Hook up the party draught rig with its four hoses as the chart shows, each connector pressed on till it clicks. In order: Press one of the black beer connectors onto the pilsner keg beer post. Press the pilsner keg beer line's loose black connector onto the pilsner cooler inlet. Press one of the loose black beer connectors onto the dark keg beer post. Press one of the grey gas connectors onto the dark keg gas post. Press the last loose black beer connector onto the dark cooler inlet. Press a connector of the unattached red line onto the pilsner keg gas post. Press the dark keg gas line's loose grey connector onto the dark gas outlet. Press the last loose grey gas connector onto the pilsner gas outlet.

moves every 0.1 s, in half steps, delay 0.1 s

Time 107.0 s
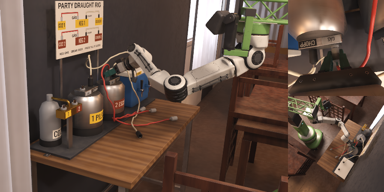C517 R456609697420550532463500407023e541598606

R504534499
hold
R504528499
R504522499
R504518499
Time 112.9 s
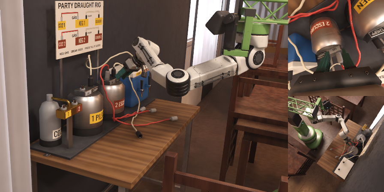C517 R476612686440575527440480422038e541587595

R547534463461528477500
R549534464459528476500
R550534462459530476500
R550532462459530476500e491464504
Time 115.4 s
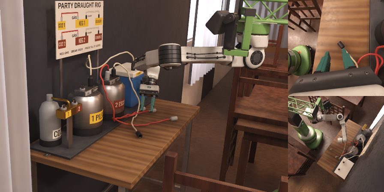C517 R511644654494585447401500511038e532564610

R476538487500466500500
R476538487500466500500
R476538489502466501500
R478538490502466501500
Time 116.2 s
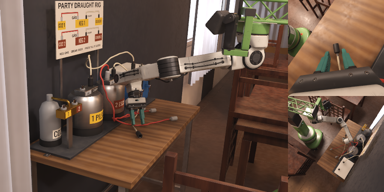C517 R502661648519585451407500464038e533579614

R505520489
hold
hold
hold
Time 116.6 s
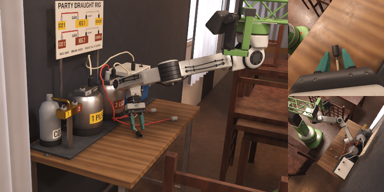C517 R503665646519585451407500464038e533581613

hold
R504512493
R508526486499502502500
R509530484
R508522488
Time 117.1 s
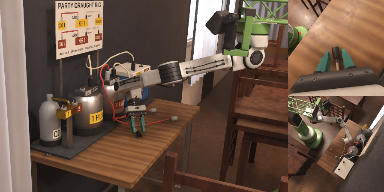C517 R504669644518585450406500465038e534583611

R504512493
hold
hold
R500500500500500500462
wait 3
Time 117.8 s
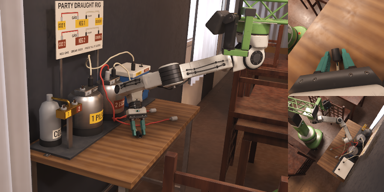C517 R504671643518585450406500465038e535584610

hold
hold
hold
hold
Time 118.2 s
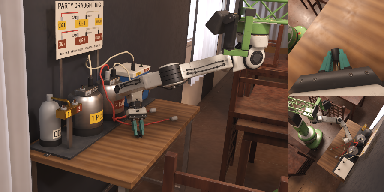C517 R504671643518585450406500465023e535584610

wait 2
R502482501502500501500
R503462505503500503500
R510446515507498506500e500466475
R524442533511496507500e500462475
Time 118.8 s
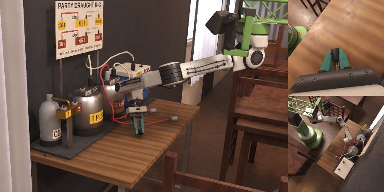C517 R505666644517586452406499465023e535580607

R544448558518494511500
R565460582521492514500
R574468595522492516500
R577472598524492517500e499502504
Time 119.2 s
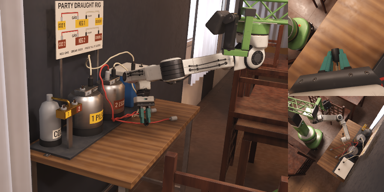C517 R515656657510593464408495460023e535577604

R577474600526492518500e496504514
R576474601527492516500e494508521
R569480606525492515500
R559486609524492517500
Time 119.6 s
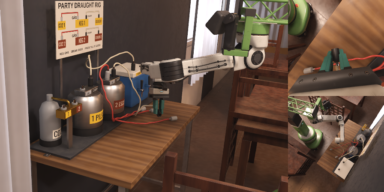C517 R531651678500598482412492454023e534579609

R551494609526492518500
R542498611526492518500e490520566
R538500612526492518500e492518575
R538500612526494519500e495520579
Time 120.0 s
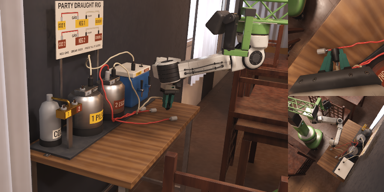C517 R542649701488599500416490446023e532583623

R539500610526494519500e499522581
R538498612526492519500e502520585
R538498612526492518500e509522589
R539498610526492518500e514520593
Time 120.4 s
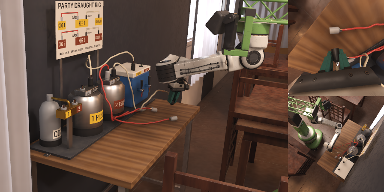C517 R550650725474595517421489440023e533588641

R537498607526492519500e518516594
R536498605524494519500e523516591
R535496607524494519500e531518593
R537496609526492519500e536516595
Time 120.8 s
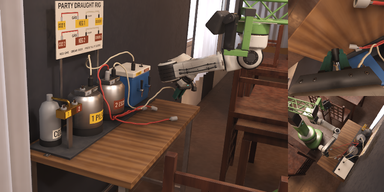C517 R557649745463588530425490434023e536590656

R537496607526492518500e541514592
R535496601524494517500e543512584
R527496578519496515500e538508566
R519498553511496511500e529506547
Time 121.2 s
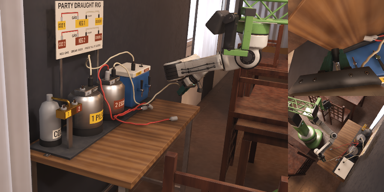C517 R566649769450575543430494429023e547594679

R507496527507498506500e515502523
R504498509
R500498500
hold
